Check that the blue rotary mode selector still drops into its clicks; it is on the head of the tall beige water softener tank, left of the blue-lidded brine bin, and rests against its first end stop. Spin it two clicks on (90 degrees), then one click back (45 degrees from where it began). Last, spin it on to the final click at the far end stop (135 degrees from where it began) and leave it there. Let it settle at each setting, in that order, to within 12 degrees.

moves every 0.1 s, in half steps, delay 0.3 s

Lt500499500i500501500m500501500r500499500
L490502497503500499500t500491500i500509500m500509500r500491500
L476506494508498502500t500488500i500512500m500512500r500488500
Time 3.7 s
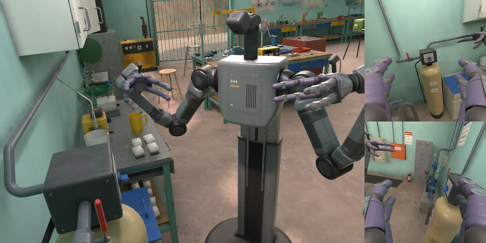C524 R458583510537513408409484461151t522413676i522587676m478587676r478413676e479663606 L576572440402507483484519597151t522588676i522412676m478412676r478588676e645667486

L455514490514498503500t500489500i500511500m500511500r500489500
L436520485521496504500t500492500i500511500m500511500r500489500
L419526483527496505500t500495500i500511500m500511500r500489500
L408532482530496507500t500495500i500511500m500511500r500489500
L403538483532494508500t500494500i500511500m500511500r500489500
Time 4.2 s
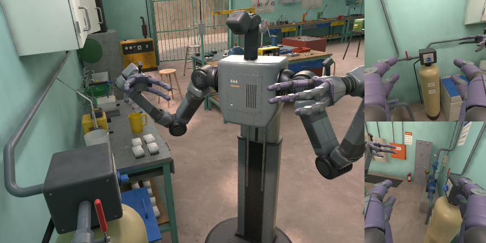C524 R458583510537513408409484461151t522413676i522587676m478587676r478413676e479663606 L569574438402508482483511598130t522575676i522425676m478425676r478575676e645668487

L402542485532494508500t500493500i500511500m500511500r500489500e477512515
L403544488532494508500t500492500i500511500m500511500r500489500e470514514
L403544488532494508500t500492500i500512500m500512500r500488500e469512513
L404546489532494508500t500491500i500512500m500512500r500488500e465512516
L404548491532494508500t500491500i500512500m500512500r500488500e459514519
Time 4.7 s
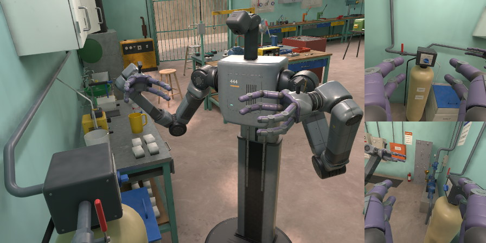C524 R458583510537513408409484461151t522413676i522587676m478587676r478413676e479663606 L543584434402507480479481596103t522565676i522442676m478442676r478558676e641670490

L405548491533494510500t500491500i500512500m500512500r500488500e453516521
L404548493533494510500t500491500i500512500m500512500r500488500e448514522
L404550493531496509500t500489500i500505500m500505500r500495500e443512527
L403550495531496509500t500488500i500505500m500505500r500495500e440510530
L403550495533494510500t500488500i500503500m500503500r500497500e438510533
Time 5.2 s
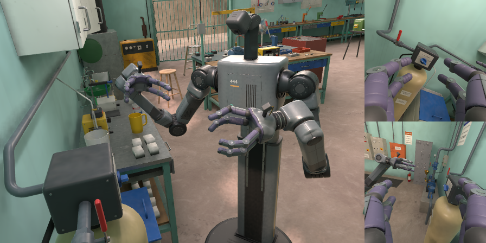C524 R458583510537513408409484461151t522413676i522587676m478587676r478413676e479663606 L520595431403506477477454586075t522552676i522458676m478458676r478542676e631673494

L403548495532494512500t500498499i500506499m500506499r500494499e434506536
L403548495532496512500t500491498i500517496m500517496r500483496e431502537
L403546497534496513500t500496499i500504499m500504499r500496499e430498536
L405542496532496512500t500490499i500509498m500509498r500491498e431496534
L408540495530496511500t500500501i500491502m500491502r500509502
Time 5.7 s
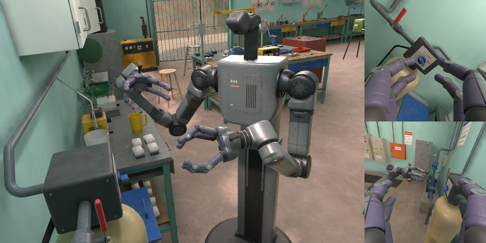C524 R458583510537513408409484461151t522413676i522587676m478587676r478413676e479663606 L490610429403504475480427565050t522537676i522468676m478468676r478532676e614676502

L420534497527496509500e451492515
L438524497522498509500e476494494
L462516496514498507500e491496486
L481510497507498504500i500499500m500499500r500501500
L492502498
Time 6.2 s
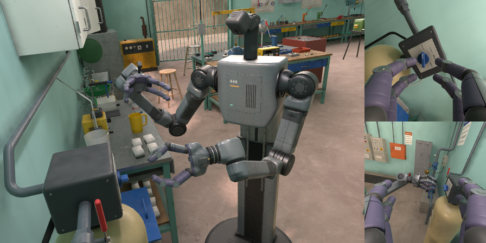C524 R457583510537513408409484461151t522413676i522587676m478587676r478413676e479663606 L466620428404501473487410542043t522532676i522469676m478469676r478531676e597675509

hold
hold
hold
hold
hold
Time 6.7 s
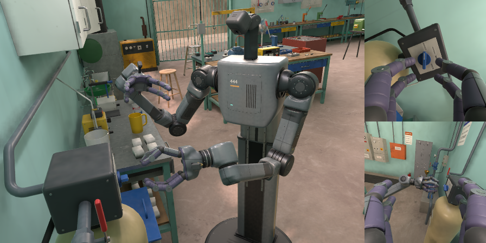C524 R458583510537513408409484461151t522413676i522587676m478587676r478413676e479663606 L462622428404500472489408537045t522532676i522467676m478467676r478532676e595674507

hold
L503500499
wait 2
L498500499t500499500i500501500m500501500r500499500
L490500497t500495500i500505500m500505500r500495500e498498490
L479500496e498496478
L471502492501498498500t500495500i500505500m500505500r500495500e497494467
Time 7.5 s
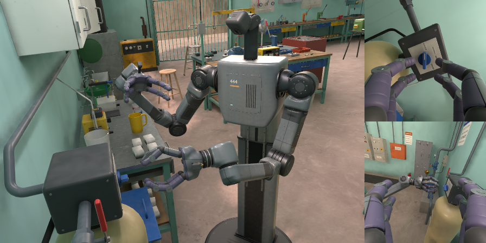C524 R458583510537513408409484461151t522413676i522587676m478587676r478413676e479663606 L462622427404500472489408537045t522532676i522467676m478467676r478532676e596674507

L465504489t500495500i500505500m500505500r500495500e488492471
L465502489502498501500t500495500i500505500m500505500r500495500
L466500491t500495500i500505500m500505500r500495500
L472500492t500495500i500505500m500505500r500495500
L479500493t500495500i500505500m500505500r500495500
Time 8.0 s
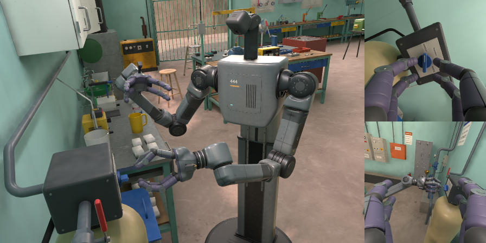C524 R458583510537513408409484461151t522413676i522587676m478587676r478413676e479663606 L456623426404500471488408537033t522525676i522473676m478473676r478527676e594673501

L485500494t500495500i500505500m500505500r500495500
L491498495t500495500i500505500m500505500r500495500
L496500498t500495500i500505500m500505500r500495500
Lt500495500i500505500m500505500r500495500
Lt500501500i500505500m500505500r500495500
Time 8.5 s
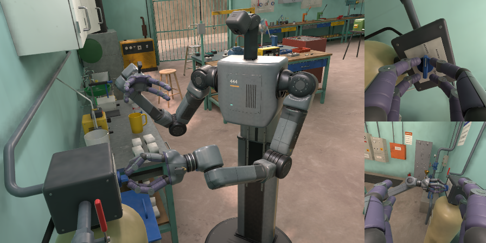C524 R458583510537513408409484461151t522413676i522587676m478587676r478413676e479663606 L449623424404500471489407536017t522517676i522481676m478481676r478519676e589671499

Lt500501500i500501500m500500499r500495500
L500500500t500495498i500506498m500506498r500495498
Lt500485494i500518492m500518492r500483492
Lt500478490i500529485m500529486r500472485
Lt500477488i500532482m500533482r500468482
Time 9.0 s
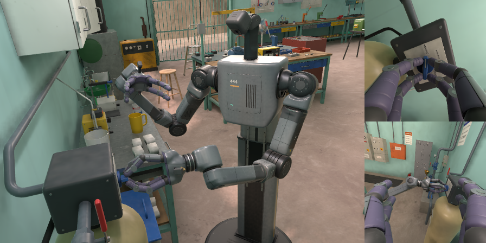C524 R458583510537513408409484461151t522413676i522587676m478587676r478413676e479663606 L448623423404500470489407536010t522515676i522485676m478485676r478514677e589670498

L502500501496500498500t500478489m500532483r500469483
L502500501483500493500
L502500501467500490500m500531483
L502500501449500485500r500469483
L502500501434502479500
L502500501423502476500e549484424
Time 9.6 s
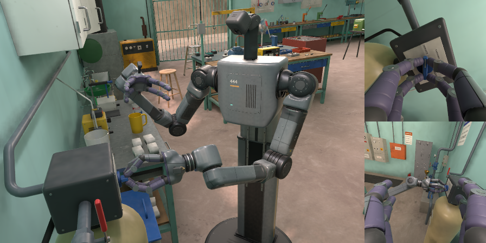C524 R458583510537513408409484461151t522413676i522587676m478587676r478413676e479663606 L448623423405500470488409539005t522512675i522487675m478488675r478512675e590670497

L503500499415500474500
L503500499413500473500
L501500498415502474500
L501500498419502474500
L503500499427500476500
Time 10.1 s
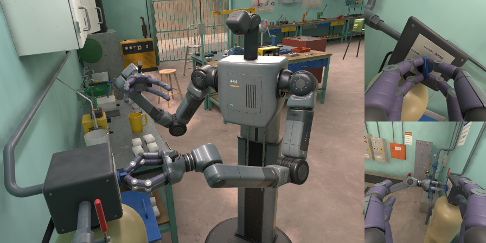C524 R458583510537513408409484461151t522413676i522587676m478587676r478413676e479663606 L448623423405500470473456585005t522512675i522487675m478488675r478512675e601667479

L503500499442500481500
L502500496457500487500
L502500496475500492500
hold
hold
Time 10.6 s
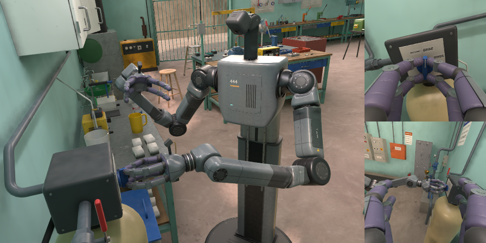C524 R458583510537513408409484461151t522413676i522587676m478587676r478413676e479663606 L448623424405500470471523593005t522511675i522487675m478488675r478512675e610658462

hold
hold
hold
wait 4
L502500496504500500500
L502500496518500505500
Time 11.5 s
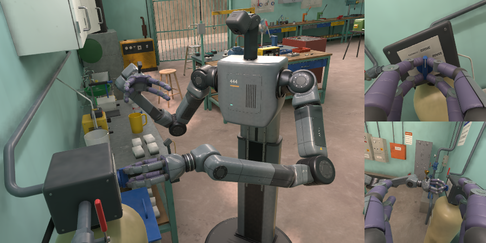C524 R458583510537513408409484461151t522413676i522587676m478587676r478413676e479663606 L448623424404500471473539588005t522511675i522487675m478488675r478512675e611655459

L502500496533500510500
L504500497549498514500
L504500497559498517500
L502500496564500520500e470538559
L502500496564500520500
L503502499554498517500
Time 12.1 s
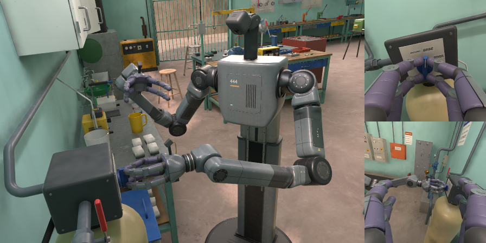C524 R458583510537513408409484461151t522413676i522587676m478587676r478413676e479663606 L448623424404500471472523593005t522512675i522487675m478488675r478512675e610659463

L503502499541498512500
L503502499524500506500
hold
hold
hold
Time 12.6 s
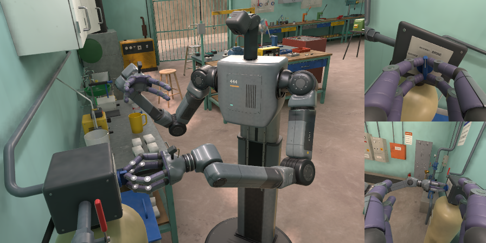C524 R457583510537513408409484461151t522413676i522587676m478587676r478413676e479663606 L448623423404500471472465590005t522512675i522487675m478488675r478512675e602666477

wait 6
L503502499498500499500
L503502499485500494500
L503500499465500489500
L503500499446500483500i500531484r500470484
L503500499432500478500
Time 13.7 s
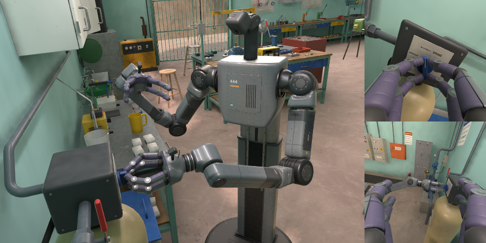C524 R458583510537513408409484461151t522413676i522587676m478587676r478413676e479663606 L448623423404500471473462588005t522512675i522487675m478488675r478512675e602666477

L503500499421500475500
L501500498413500473500
L501500498411500472500
L502500496411500472500
L502500496415500472500e520452452
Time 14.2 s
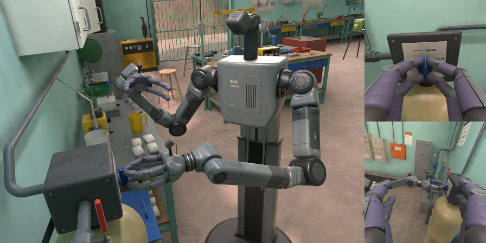C524 R458583510537513408409484461151t522413676i522587676m478587676r478413676e479663606 L448623424404500470471507595005t522511675i522487675m478488675r478513675e609660465

L502500496425500475500e514466469
L502500496439500479500
L502500496454500485500
L502500496475500492500
hold
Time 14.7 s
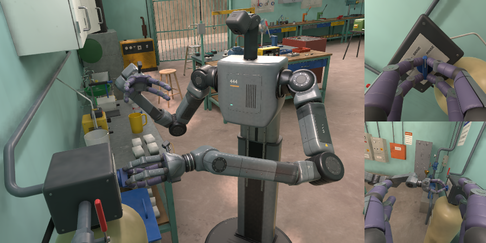C524 R458583510537513408409484461151t522413676i522587676m478587676r478413676e479663606 L448623424404500471483583554005t522511675i522487675m478488675r478513675e615648452

L503498495496498498500
hold
hold
L505498496t500483492i500525488m500524488r500476489e500506504
L506498497t500494498i500509497m500509497r500491497e500512509
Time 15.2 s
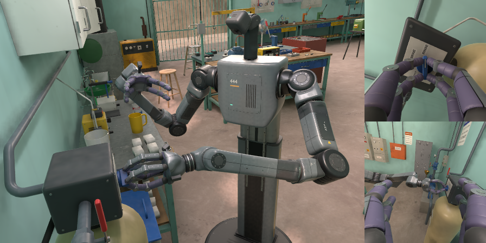C524 R458583510537513408409484461151t522413676i522587676m478587676r478413676e479663606 L448623424404500471489593535005t522511675i522487675m478488675r478513675e616644448

Lt500501500i500499500m500499500r500501500e501514512
L508500497t500502500i500498500m500498500r500502500
L512500499t500503499i500497499m500497499r500502499
L515498501500500500500t500503499i500497499m500496499r500503499
L520498506t500512500i500489500m500488500r500511500
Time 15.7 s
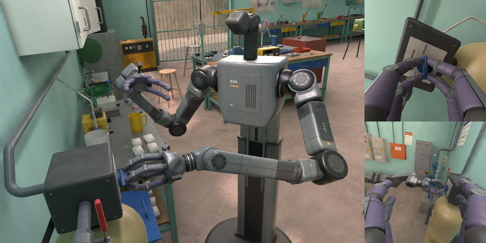C524 R457583510537513408409484461151t522413676i522587676m478587676r478413676e479663606 L448623424404500471489593535008t523513676i522486676m478487676r478514676e616646450

L528500510t500519501i500481501m500480501r500519501e525510508
L540498514t500525501i500475501m500475501r500525501
L550498517t500524500i500476500m500475500r500525500
L556500518m500483500
L559500517
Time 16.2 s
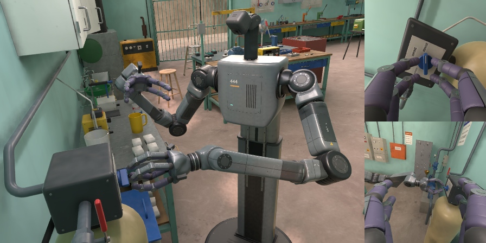C524 R458583510537513408409484461151t522413676i522587676m478587676r478413676e479663606 L453623425404500471490593535032t522526676i522475676m478475676r478525676e620647451

L551498515i500496500
L538500513
L527500509
L518500505
L510500503
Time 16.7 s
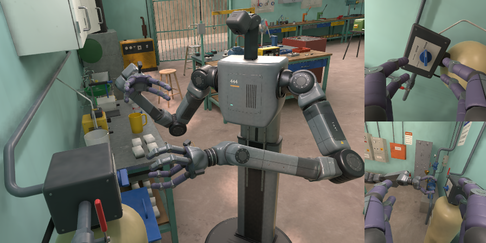C524 R458583510537513408409484461151t522413676i522587676m478587676r478413676e479663606 L468623429404500471490593535079t522549676i522451676m478451676r478549676e634648454

hold
hold
hold
hold
hold
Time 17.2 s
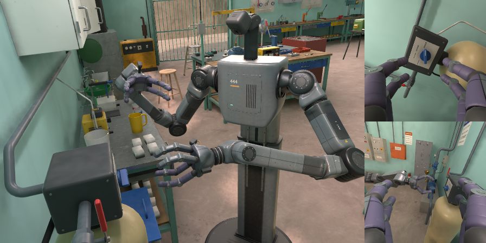C524 R458583510537513408409484461151t522413676i522587676m478587676r478413676e479663606 L472623431404500471490593534080t522550676i522451676m478451676r478550676e639648455

hold
L498500499
hold
hold
hold
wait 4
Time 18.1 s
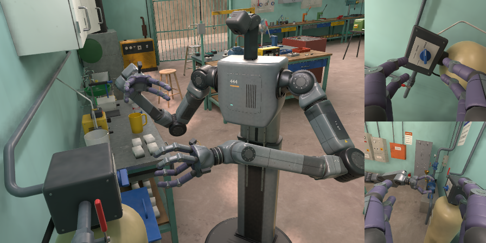C524 R458583510537513408409484461151t522413676i522587676m478587676r478413676e479663606 L472623431404500471490593534080t522550676i522451676m478451676r478550676e639648455

hold
hold
hold
hold
hold
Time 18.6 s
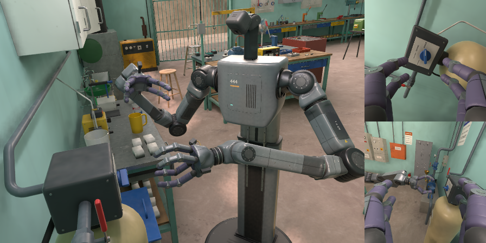C524 R458583510537513408409484461151t522413676i522587676m478587676r478413676e479663606 L472623431404500471490593534080t522550676i522451676m478451676r478550676e639648455

done
